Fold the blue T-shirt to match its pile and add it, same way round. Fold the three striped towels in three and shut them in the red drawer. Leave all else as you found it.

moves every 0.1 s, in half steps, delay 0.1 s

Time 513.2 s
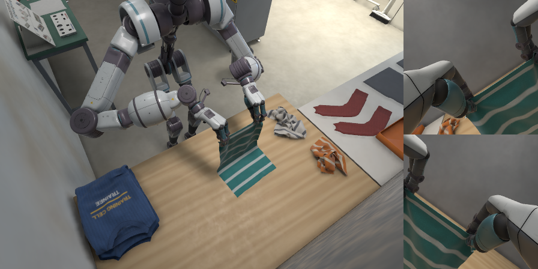C555 R525729402533588464559452435000t519552653i530564655m504563656e379711412 L565729430522588457460548578000t521451654i525434655m506440655e581762557

R479538530504500504500 L479538530506500501500
R479540530505500506500 L479538530506500503500
R479538530507500505500 L479540530506500503500
R479540530507500505500 L479540530508500503500
R479538530507500505500e485502509 L479538530508500503500
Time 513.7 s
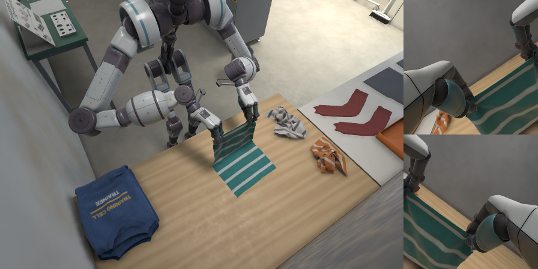C555 R519739410529590468561457433000t519552653i530564655m504563656e375715416 L559739438520590461459543580000t521451654i525434655m506440655e577766566

R481540530507500505500e487502507 L480538528508500503500
R480538528507500505500 L482538528509500505500
R482538526507500507500 L482540528509500505500
R484532524505500506500 L484532524506500503500
R488526519502500504500 L486526517
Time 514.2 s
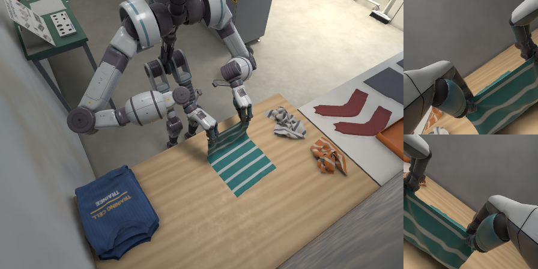C555 R513749418525593473563464431000t519552653i530565655m504563656e372716418 L554749446516593468458536583000t521451654i525434655m506440655e574768574

R491518513502500504500 L491518513504500502500e499500514
R495510507 L495510507e505498508
hold
hold
L500500500
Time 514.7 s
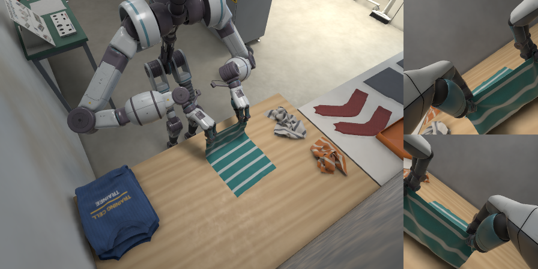C555 R512752420523594475563466431000t519552653i530565655m504563656e371718420 L552752448515594470458534584000t521451654i525434655m506440655e573768578

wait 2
R500504500502498502500 L500504502502500500500
R498512502504498504500 L498512504504500502500
R498518504507498505500 L497520506509498505500
R498524504511498509500 L497524508513498507500
R500528502513498513500 L498526504515498507500
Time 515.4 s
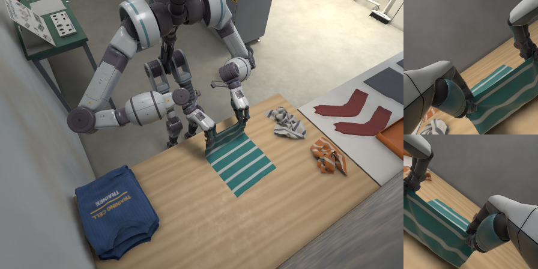C555 R511755421521595477565469431000t519552653i530565655m504563656e371718420 L551755449514595473457531585000t521451654i525434655m506440655e572769578

R504528498515498515500 L500528500517498508500
R509526489515498515500 L507526491519498510500
R512520481515500515500 L514520481521498510500
R518516474515500515500e534492479 L520516472521500510500
R521516470515500515500e538492476 L521516470519500510500
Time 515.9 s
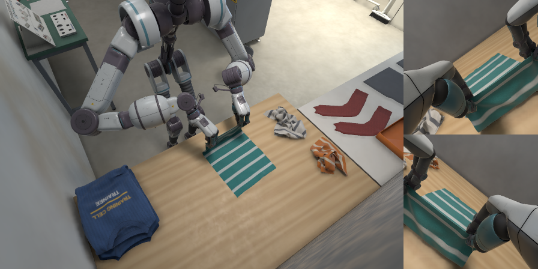C555 R512762420509599490569486429000t519552653i530565655m504563656e376718417 L552761448506599488453514587000t521451654i525434655m506440655e572769571

R523516468515500515500 L521516470517500508500
R521516470515500515500 L521516470517500508500
R521516470515500513500 L521518470519500510500
R519520470515500515500 L521520470519500510500
R519522470515500515500 L521522470519500508500
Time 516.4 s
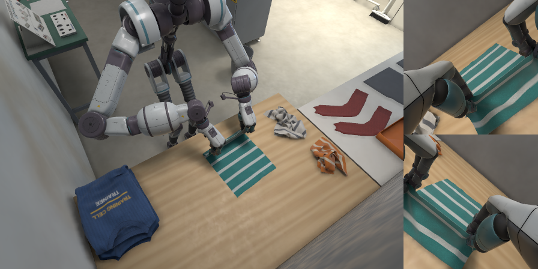C555 R518766413496600504569506428000t519552653i530565655m504563656e386717412 L557766441497600505453494588000t521451654i525434655m506440655e573767557

R522522472513500515500 L522522472519500508500
R520524474513500515500 L520524472519500510500
R518524474515500515500 L518526474517498510500
R516528474515500513500 L518526476517498508500
R516530476513500513500 L516528478517500506500
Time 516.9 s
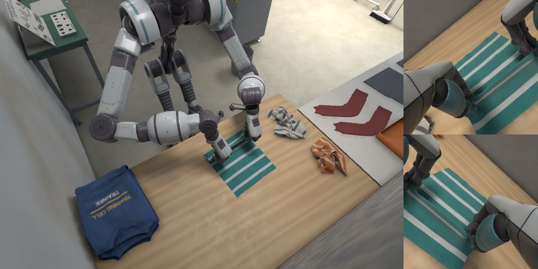C555 R522773406483597518567525430000t519552653i530565655m504563656e398718409 L562773434488597522455475585000t521451654i525434655m506440655e573765545

R514528479511500511500e537500493 L514528481515500507500
R512524483509500511500 L512528483513500507500
R509520487507500507500 L509520487509500505500
R505516493505500506500 L507516493506500503500
L504508498
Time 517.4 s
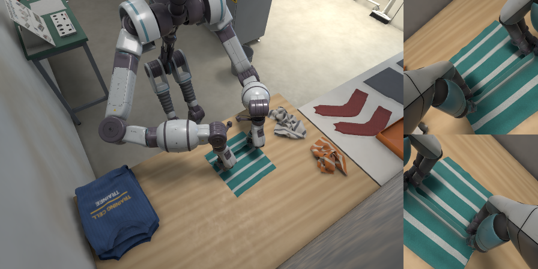C555 R525779402473592528564538434000t519552653i530565655m504563656e407719407 L564779430482592534457461581000t521451654i525434655m506440655e573762537

hold
R498500498500500500500
L500500500
hold
R500500500
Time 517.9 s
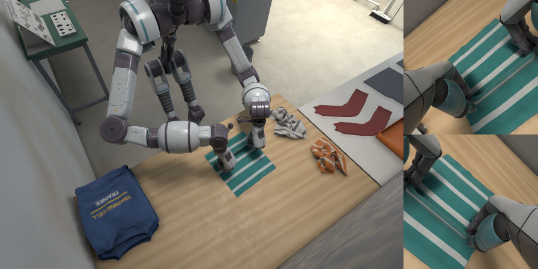C555 R525781401472591529563541434000t519552653i530565655m504563656e408720408 L565781430481591536457460581000t521451654i525434655m506440655e572762537

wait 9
Rt505524490i499483492m502490494 Lt504471488i503520492m501507495
Rt503507496i500498498m501503498 Lt502489495i503506497m500494499
Rt502482501i501518500m501524502 Lt501515500i504481502m500480501
Rt502471501i501523500m501526499 Lt501526500i504476501m500467503
Rt502469501m501520499 Lt500528500i503478500m500475501
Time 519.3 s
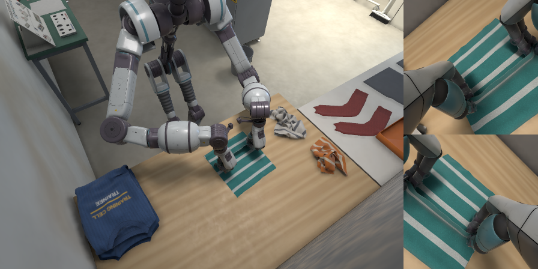C555 R525781401472591529563541434000t519551652i530570655m505570656e408720408 L565781430481591536457460581000t521452653i527431655m506432654e572762537

Rt500483500i500515500m501511498 Lt500516499i502486498m500486498
Rt500494500i500507500 Lt500505500i501494499
Rm500503500 Lm500499499
Rt500501500
hold
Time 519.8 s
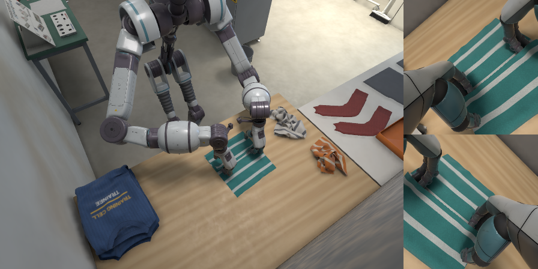C555 R525781401472591529563541434051t521522653i530593655m506593655e408720407 L565781430481591536457460581051t521478653i530407655m506407654e573762537

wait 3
R500500498498500496500 L502500500498500498500e509496505
R502498496493500495500 L504500498494500497500
R501498494491500493500 L506498497489500495500
R503500494489500489500 L506498495485500493500
R503500492487500487500 L507498493483500492500
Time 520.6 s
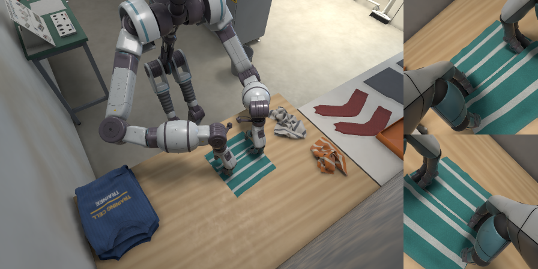C555 R526780400475593526565536433050t521523653i530593655m506593655e407720408 L566780429483593532456464582050t521477654i530407655m506407654e574762539

R505500489487500487500 L507500491483500492500
R507500487487500487500 L509500489483500492500
R509500485487500487500 L511500487483500492500
R510500483487500487500 L513500485483500492500
R510500481487500487500 L512502483485500491500
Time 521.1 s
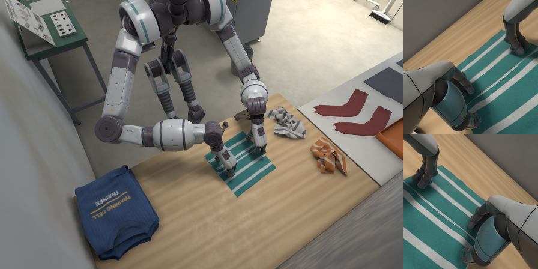C555 R528780396486598514568520429050t521523653i530593655m506593655e402721409 L568780426491598517454480587050t521477654i530407655m506407654e574764544

R512500479487500487500 L512500479485500491500
R512500479489500487500 L514500479485500491500
R512500483489500487500 L512500483483500492500
R509496487487500487500e486502505 L509498489483500492500
R502486496487500489500e484496503 L502486498485500493500
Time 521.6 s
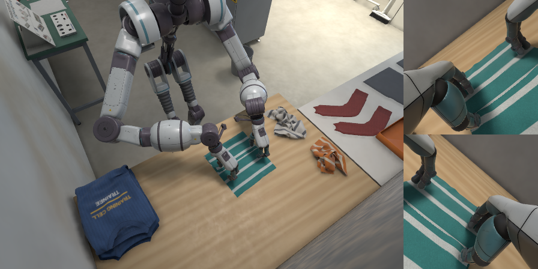C555 R532780391497600503569504428050t521523653i530593655m506593655e399723411 L572780420498600504453496588050t521477654i530407655m506407654e574765548

R498476502491500491500 L498476504489500495500
R497474506493500495500 L497472506492500497500
R494474505496500496500 L494474505494500497500
R496474504496500496500 L496476504496500496500
R497478506498500496500 L497480506
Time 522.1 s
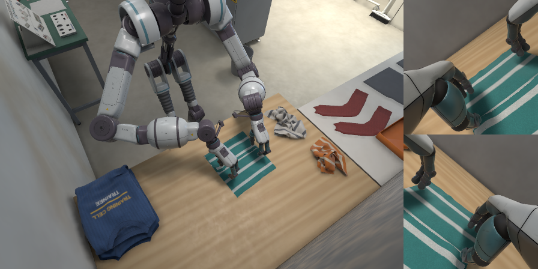C555 R532775391504600495569494428050t521523653i530593655m506593655e395722412 L572775420503600494453507588050t521477654i530407655m506407654e574765552

R497484506 L497484506498500498500
R496490504 L496488502
R498496500498500500500
R500500498
R500500500500500500500
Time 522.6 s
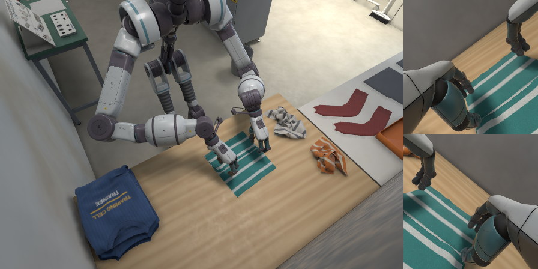C555 R531771392506600494569491428050t521523653i530593655m506593655e393721412 L572771421505600492453509588050t521477654i530407655m506407654e574765552

R500500500
R498498502 L498498504
R495494509 L495492509
R488486517498500498500 L490486517498500500500
R482480526 L482482526
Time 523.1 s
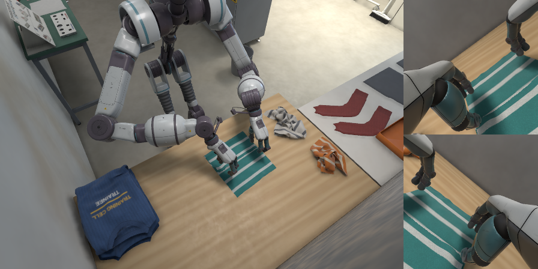C555 R531770392506600494569491428050t521523653i530593655m506593655e393721412 L571770422504600492453509588050t521477654i530407655m506407654e574765552

R477478534498500498500e476490502 L475480536498500498500
R472480543498500496500e470490505 L472480541496500496500
R468484545e467494507 L468484545
R466492549498500498500e467498511 L466492547498500498500
R468496547498500498500 L466498547498500498500
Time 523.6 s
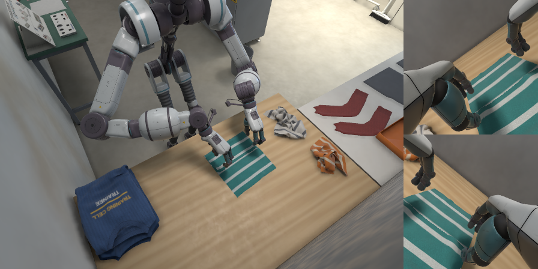C555 R524765402509599491569488428050t521523653i530593655m506593655e386719413 L565766431506599489453513588050t521477654i530407655m506407654e573767559

R468510547 L466510547
R470518543500500500500 L470518545e494508545
R473524539 L473522539
R479524532 L479524530
R484522524 L484520522
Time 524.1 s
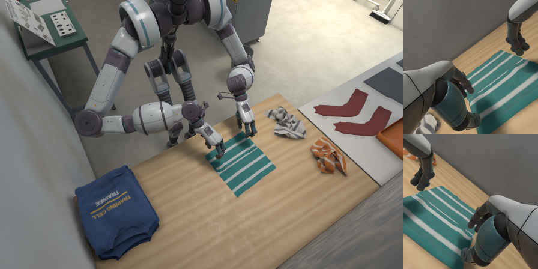C555 R516768413510599490568486429050t521523653i530593655m506593655e378720417 L557768443507599488453514587050t521477654i530407655m506407654e571770571

R489514513 L489514515
R497508506 L497508506
hold
hold
hold
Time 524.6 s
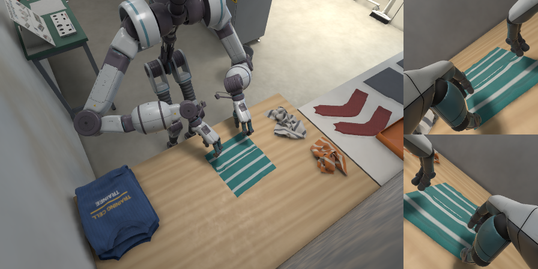C555 R514771417510599490568486429050t521523653i530593655m506593655e376722419 L554771446507599488453514587050t521477654i530407655m506407654e569771575

R500504500 L500504500
R500510500502502502500 L500510502502498502500
R502518502502504504500 L502518502
R504522502504504504500e514508497 L504524502504496504500
R504526504504504504500e514508499 L504526502504494504500
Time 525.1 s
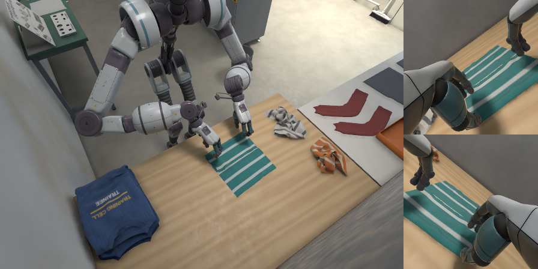C555 R514773417509599491568488427050t521523653i530593655m506593655e377723419 L554773446506599489453513587050t521477654i530407655m506407654e568771575

R504524502504504504500 L504522500504494502500
R502520502502504504500 L502518500504496502500
R500514500 L500516502
R502508500500502500500
hold
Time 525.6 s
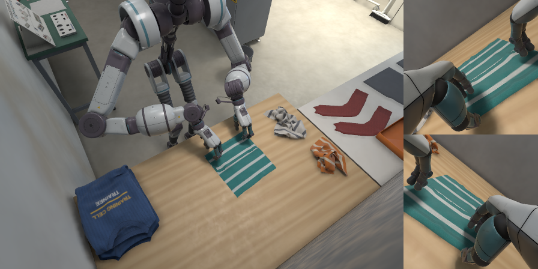C555 R515779417505600494566492425050t521523653i530593655m506593655e380725419 L555779447504600493449508586050t521477654i530407655m506407654e566772576

R500500502 L500500500
hold
hold
hold
R500504500 L500504500
R500508500 L500508500
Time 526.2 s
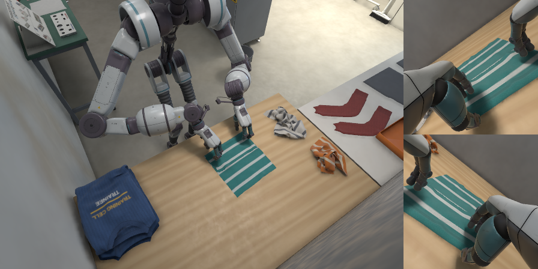C555 R515779418506600494565492425050t521523653i530593655m506593655e380726420 L555779447504600493449508586050t521477654i530407655m506407654e566772576

R500514500 L500514500
R500518500 L500518500
R500520500 L500520500
R500518500 L500518500
R500514500 L500514500
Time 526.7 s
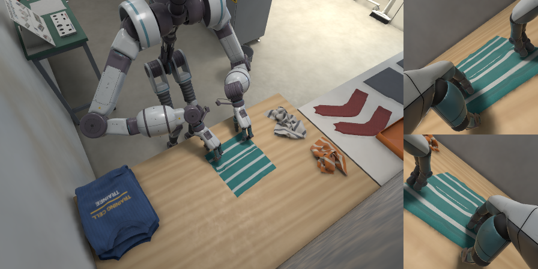C555 R515783418506600494565492425050t521523653i530593655m506593655e380727421 L555783447504600493449508586050t521477654i530407655m506407654e566772577

R500510500 L500510500
R500510498 L500510500
hold
Lt500501500
R500508498500500500500t501499501 L502508498
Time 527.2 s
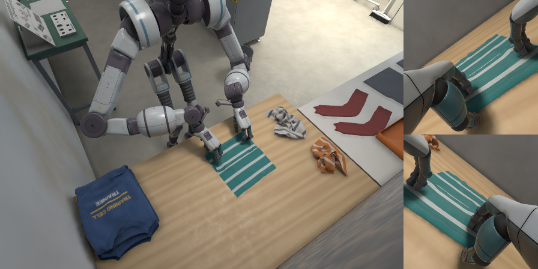C555 R515784418505600494565492425049t521524653i530593655m506593655e380728421 L555784447504600493449508586049t521476653i530407655m506407654e565772578

hold
Rt501498501 Lt500502500
Rt500501500i500497500m500498500 Lt500499500i500502500m500501500
Rt500504500i500494500m500495500 Lt500495500i500506500m500504500
Rt500505500i500494500m500495500 Lt500496500m500504500
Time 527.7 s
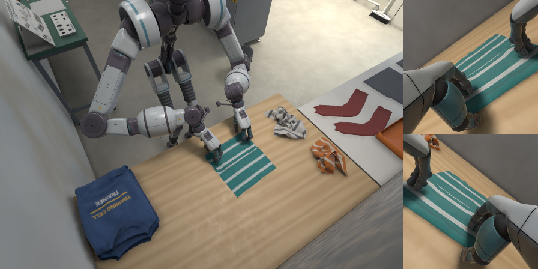C555 R515784418505600495565493425047t521524653i530592655m506592655e380728421 L555784447504600494449507586049t521477653i530408655m506407654e565772578

Ri500494500m500495500 Lt500495500i500506500m500504500
Rt501505500i500494500m500495500 Lt500495500i500506500m500504500
Rt501505500i500493500m500495500 Li500506500m500504500
Rt501506500i500493500m500495500 Lt500494500i500506500m500504501
Rt501507500i500493500m500495500 Lt500494500i500506500m500504501
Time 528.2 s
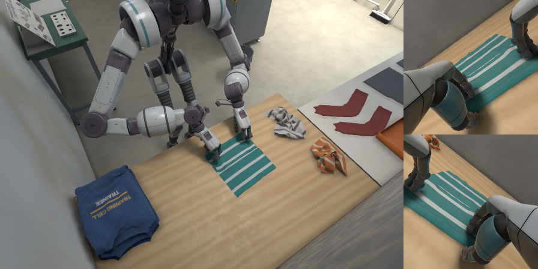C555 R515784418505600495565493425036t521526654i530581655m506584655e380728421 L555784447504600494449507586038t521475654i530418655m506414654e565772578

Rt500507500i500493500m500495500 Lt500493500i500506500m500505500
Rt500508500i500493500m500495500 Lt500493500i500506500m500506500
Rt500509499i500493499m500495500 Lt500492500i500506500m500506500
Rt500510499i500493499m500495500 Lt500492500i500506500m500506500
R502510496t500509499i500494500m500495500 Lt500491499i500506499m500506499
